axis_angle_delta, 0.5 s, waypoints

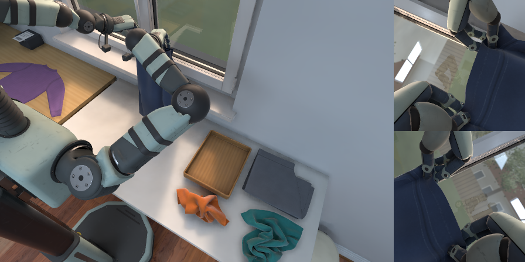R 575 -66 529, 53 -1 -85, 77 43 47, 0, tips 15 42 100, 19 49 106, 7 47 105, -11 42 102. L 575 58 532, 53 0 -85, -75 47 -47, 0, tips 16 -45 100, 19 -50 107, 3 -39 102, -11 -39 102. Base. Camera -33 -523 1028, 55 25 -80, 49 -87 7

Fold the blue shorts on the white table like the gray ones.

right position: 0.1 0.0 0.0; thumb: 0.4 2.7 -2.1; index: -0.3 -2.7 -1.5; middle: -0.3 -1.3 -0.7; ring: 0.0 0.0 0.0
left position: 0.0 0.0 0.1; rotation: -0.20 -0.98 0.01 0.1; gripper: 0.0; thumb: 0.4 -2.9 -2.3; index: -0.3 3.1 -1.6; middle: 0.1 0.6 -0.4; ring: 0.0 0.0 0.0
